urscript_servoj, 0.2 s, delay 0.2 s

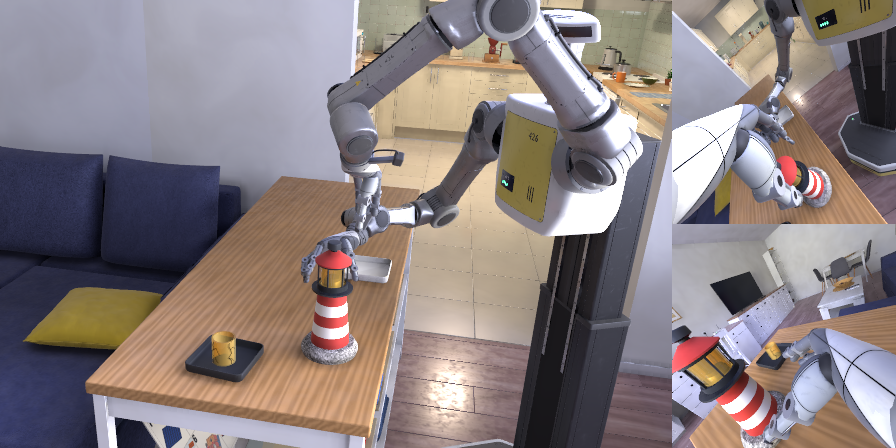R joints 1 35 -16 110 -129 32 -125, 544 -121 141, 23 85 -47, 97 -26 0, 104, tips 9 -10 133, 25 110 136, 7 113 135, -11 113 131. L joints 137 34 -147 96 -156 -57 -118, 531 84 368, 1 -1 -100, 48 88 0, 84, tips 10 -1 134, 24 -101 136, 6 -101 135, -11 -102 132. Torso joints 850. Base. Camera 935 1277 829, -26 -90 -36, -97 26 4
servoj([0.0260, 0.6144, -0.2803, 1.9259, -2.2553, 0.5661, -2.1904]) # right
rq_move(0) # right
set_thumb([0.009, -0.010, 0.133]) # right
set_index([0.025, 0.110, 0.136]) # right
set_middle([0.007, 0.113, 0.135]) # right
set_ring([-0.011, 0.113, 0.131]) # right
servoj([2.3940, 0.5879, -2.5624, 1.6685, -2.7283, -0.9955, -2.0559]) # left
rq_move(48) # left
set_thumb([0.010, -0.001, 0.134]) # left
set_index([0.024, -0.101, 0.136]) # left
set_middle([0.006, -0.101, 0.135]) # left
set_ring([-0.011, -0.102, 0.132]) # left
set_torso([0.850])
set_base([0.000, 0.000, 0.0000])

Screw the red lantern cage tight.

servoj([-0.0084, 0.7532, -0.2364, 1.9682, -2.1014, 0.5384, -2.2156]) # right
set_index([0.025, 0.113, 0.135]) # right
servoj([2.4174, 0.6492, -2.5624, 1.7136, -2.7811, -1.0053, -2.0313]) # left
rq_move(47) # left
set_thumb([0.010, 0.000, 0.134]) # left
set_middle([0.006, -0.102, 0.135]) # left
set_base([0.000, 0.000, 0.0006])
